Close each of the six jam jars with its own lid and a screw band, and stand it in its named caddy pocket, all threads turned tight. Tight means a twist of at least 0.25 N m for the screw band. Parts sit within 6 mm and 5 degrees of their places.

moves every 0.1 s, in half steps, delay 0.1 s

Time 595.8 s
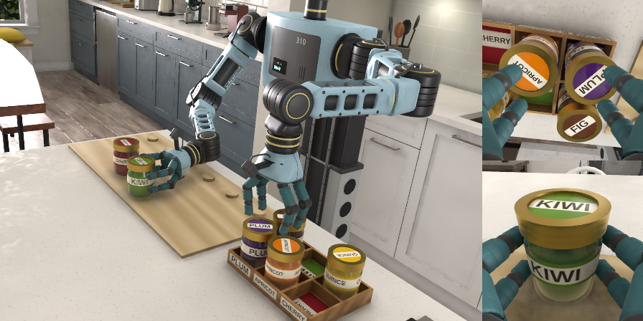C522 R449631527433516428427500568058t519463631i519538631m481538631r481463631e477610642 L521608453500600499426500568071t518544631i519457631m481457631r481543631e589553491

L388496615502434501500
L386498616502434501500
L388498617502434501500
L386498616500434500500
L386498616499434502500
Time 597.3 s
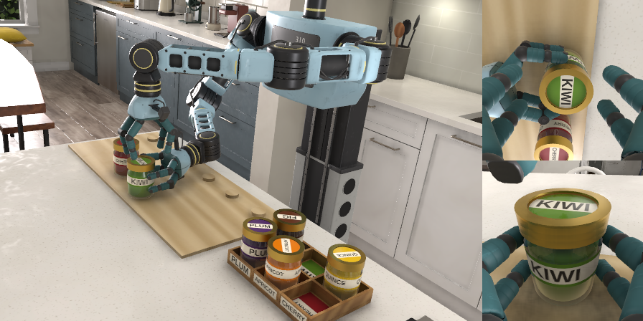C522 R449631527433516428427500568058t519463631i519538631m481538631r481463631e477610642 L450610524501600500422501438070t518543631i519457631m481457631r481543631e528552520

L492544510
L503538499
L504524500
hold
R502498501
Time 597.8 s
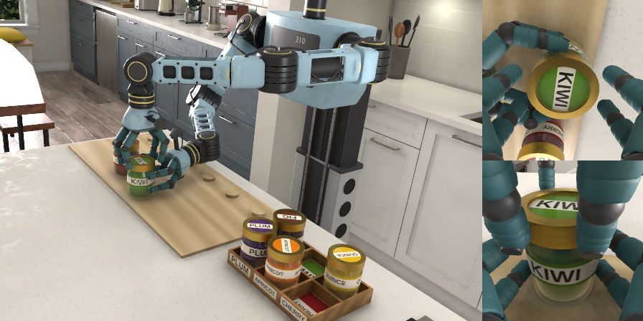C522 R449631527433516428427500568058t519463631i519538631m481538631r481463631e477610643 L448618526500600500425500433070t518543631i519457631m481457631r481543631e524557527

hold
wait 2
L504498500
R503498499 L505498498
hold
hold
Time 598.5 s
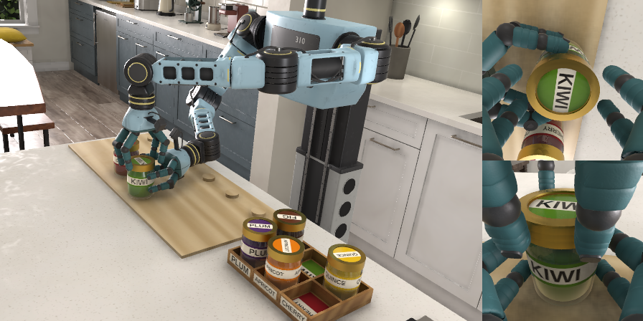C522 R449631527433516428427500568058t519463631i519538631m481538631r481463631e477610642 L448618526500600500425500433070t518543631i519457631m481457631r481543631e525557526

hold
L502502501t500494500i500505500m500506500r500495500
hold
L501502503t500495500i500505500r500495500
L503500503499502502500t500495500i500505500m500505500r500495500
L504500501499516502500i500505500m500505500r500495500
L504500501500536500500t500499500i500501500m500502500r500499500
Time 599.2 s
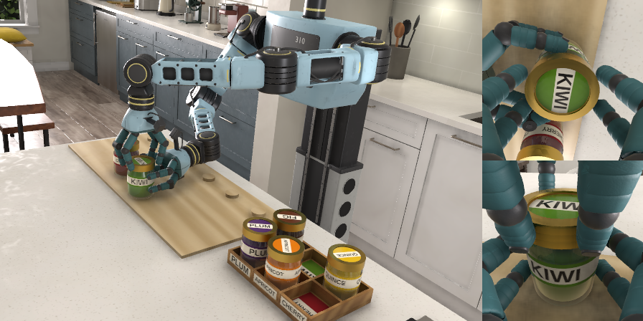C522 R449631527433516428427500568058t519463631i519538631m481538631r481463631e477610642 L447618526500600500425500434058t518536631i519462631m481463631r481538631e524557526

L504498501500570500500t500494499i500508499m500509499r500492499
L504500501500602500500t500489499i500516498m500517498r500484498
L504500501500624500500t500486498i500520496m500521496r500480496
L504500501500632500500
L504500501500636500500t500488498i500517497r500483497
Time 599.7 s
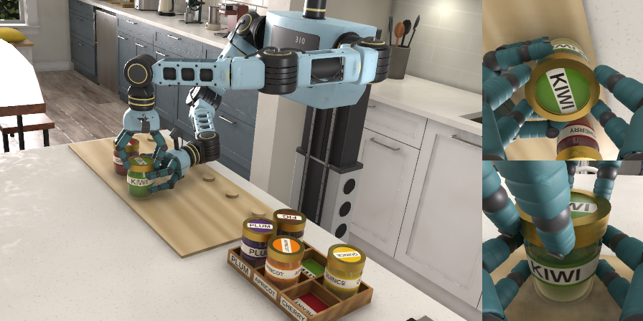C522 R449631527433516428427500568058t519463631i519538631m481538631r481463631e477610642 L447619526500600500401500490052t519534631i519466631m481465631r481534631e524557526

L504498501500636500500t500489498i500516497m500517497r500485497
L504500501500636500500t500490499i500515498m500516498r500486498
L504500501500636500500t499491499i500514498m500515498r500487498
L504500500500636500500i500513498
L504500500500636500500m500514498r500488498
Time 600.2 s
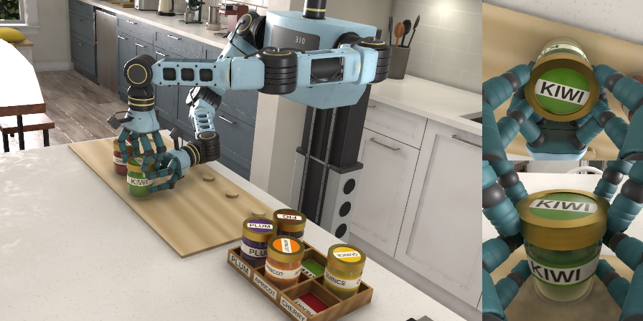C522 R449631527433516428427500568058t519463631i519538631m481538631r481463631e477610642 L447619526500600500429500571052t519534631i519466631m481465631r481534631e524557527

L504500500500636500500m500515498
L504500500500634500500
L504500500500634500500
L504498501500632500500i500514498r500486498
L504498501500622500500
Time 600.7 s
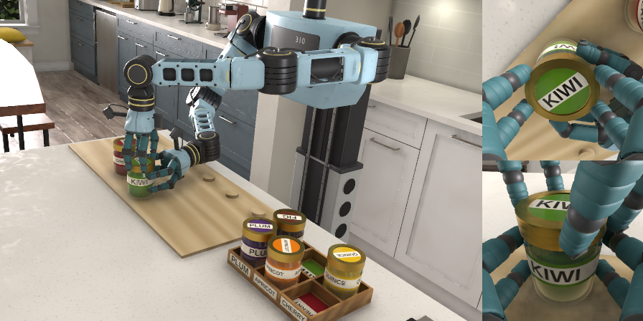C522 R449631527433516428427500568058t519463631i519538631m481538631r481463631e477610642 L447619526500600500520500598053t519534631i519466631m481465631r481534631e524557527

L504498501500602500500
L504498501500568500500
hold
L504498501t499492499i500514498m500512498r500487498
Lt499493499i500513498m500511498r500488498
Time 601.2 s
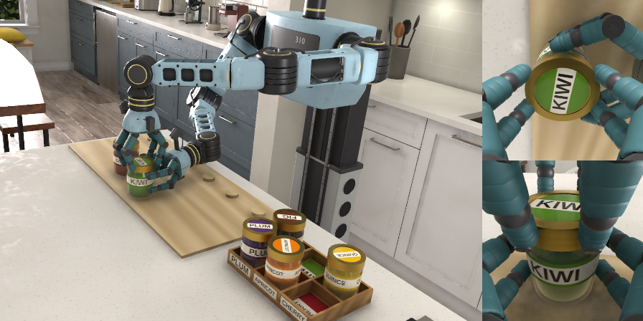C522 R449631527432516429428500569058t519463631i519538631m481538631r481463631e477610642 L447619526500600500575500566052t519534631i519465631m481466631r481534631e524557526

Li501512498r501489498
Lt499494499i501511498m501510498
Rt500512498i500482497m500482497r500517497
R503498503t500499500i500499500m500499500r500499500 Li501510498
R505498504t500498500i500502500m500502500r500498500 Lt499493499i501511498m501510498r501488498
R507498505t500496500i500504500m500504500r500496500 L504496501
R509498506t500491500i500509500m500510500r500491500 L504480501i501512498m501512498r501488498
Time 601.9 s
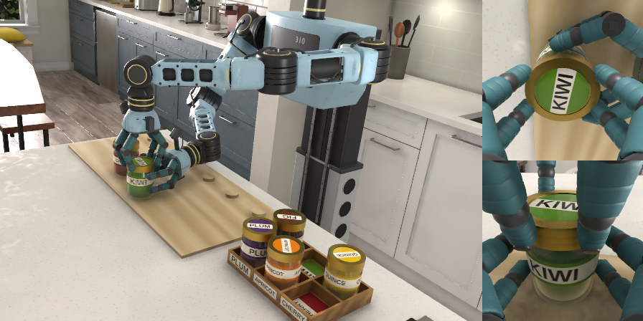C522 R449631527432516428427500569062t519461631i519540631m481539631r481461631e477610642 L447619526500600500576500565053t519534631i519465631m481466631r481534631e524557527

R510496508t500491500i500509500 L504456501
R514496514t500495500i500505500m500505500r500495500e494502509 L504420501
R518496520r500498500e495502513 L506384502
R525496525e498504516 L523370490500492500500
R528496526e502506518 L553380469500476500500
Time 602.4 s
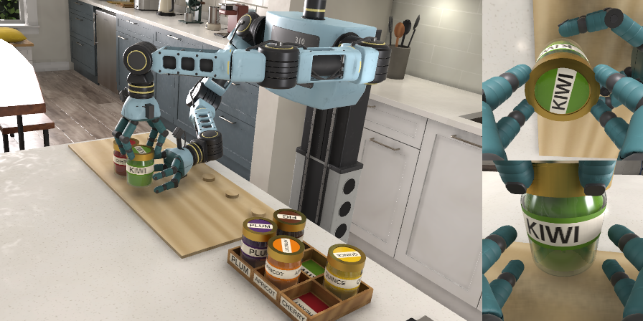C522 R451630529433516428427500568079t519452631i519548631m481548631r481453631e477610644 L447609526500600500577500564053t519534631i519465631m481466631r481534631e525553526

R533496530e505506521 L589412443500460500500
R537496532499502502500 L618450419500448500500
R539496537499504502500 L635478407500444500500
R540496541499506502500 L642494405501440498500i501512498m501512498r501488498
R534494550499506502500 L642498405501440498500i501512498m501512498r501488498
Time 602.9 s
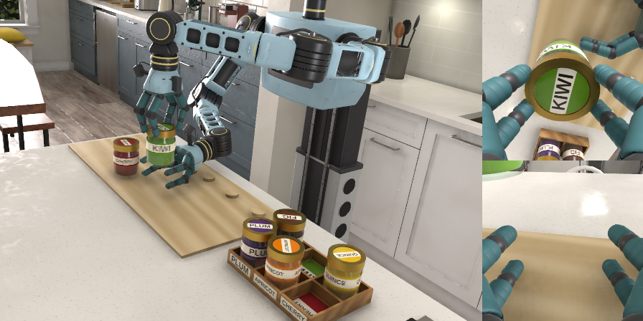C522 R457630536432516428427500568079t519452631i519548631m481548631r481453631e478612649 L464592514499600499557501582052t519534631i519465631m481466631r481534631e541545507

R524494554500506500500 L642500407501440496500i501512498m501512498r501488498
R509496559498506499500 L640500407501440498500i501512498m501512498r501488498
R492498559498508499500 L639500408503440499500i501512498m501512498r501488498
R480500557499508502500e487490540 L638500406501438498500i501512498m501512498r501488498e629504478
R470500555499508502500 L638498406501438498500i501512498m501512498r501488498
